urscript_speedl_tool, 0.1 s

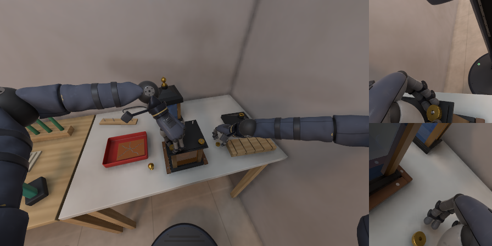R 189 550 415, 0 100 0, -45 0 89, 37, tips 15 21 124, 24 73 126, 6 73 125, -10 40 66, -22 39 60. L -47 412 282, 0 100 0, -78 0 63, 19, tips 14 -29 124, 24 -63 126, 7 -63 126, -10 -42 58, -22 -41 52. Base. Head 0 45. Camera 591, 0 71 71, 100 0 0

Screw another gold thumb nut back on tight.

speedl(in_tool([0.000, 0.000, 0.000, 0.00, 0.00, 0.00]), a=5) # right
rq_move(157) # right
set_thumb([0.000, 0.000, 0.000]) # right
set_index([0.000, 0.000, 0.000]) # right
set_middle([0.000, 0.000, 0.000]) # right
set_ring([0.000, 0.000, 0.000]) # right
set_little([0.000, 0.000, 0.000]) # right
speedl(in_tool([0.002, -0.002, -0.001, -0.01, 0.01, 1.94]), a=5) # left
rq_move(243) # left
set_thumb([0.000, 0.000, 0.000]) # left
set_index([0.000, 0.000, 0.000]) # left
set_middle([0.000, -0.013, 0.000]) # left
set_ring([0.000, 0.000, 0.000]) # left
set_little([-0.003, 0.012, 0.016]) # left
set_base([0.000, 0.000, 0.00])
set_head([0.00, 0.00])
